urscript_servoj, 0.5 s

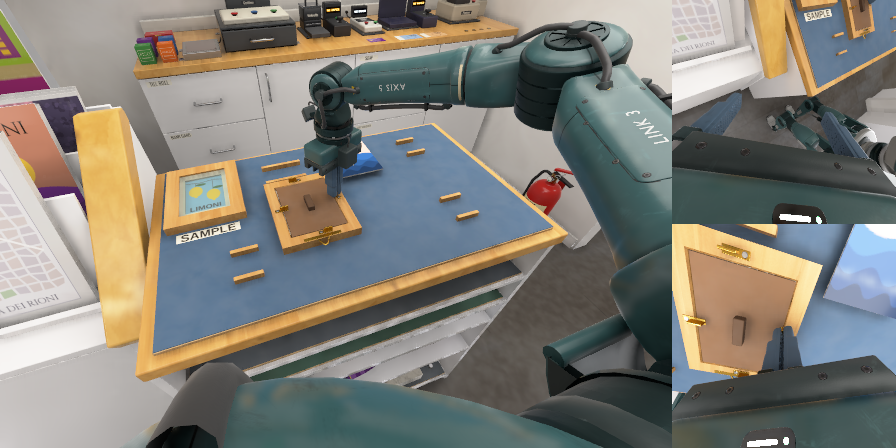R joints 99 29 -113 72 -76 75 12, 563 -190 43, 0 0 -100, 47 -88 0, 2. L joints 11 71 18 104 108 -101 -11, 385 389 185, 21 -55 -81, -57 -74 36, 110. Torso joints 411. Base. Head -20 46. Camera 105 -28 440, 65 -24 -72, -34 -94 0
servoj([1.7268, 0.5032, -1.9647, 1.2570, -1.3323, 1.3173, 0.2085]) # right
rq_move(250) # right
servoj([0.1894, 1.2356, 0.3213, 1.8187, 1.8833, -1.7603, -0.1871]) # left
rq_move(0) # left
set_torso([0.411])
set_base([0.000, 0.000, 0.0000])
set_head([-0.3490, 0.8014])

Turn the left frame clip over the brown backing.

servoj([1.7051, 0.5266, -1.9165, 1.3213, -1.3809, 1.3279, -0.6846]) # right
rq_move(254) # right
servoj([0.1885, 1.2346, 0.3216, 1.8177, 1.8824, -1.7603, -0.1885]) # left
set_base([0.000, 0.000, 0.0001])
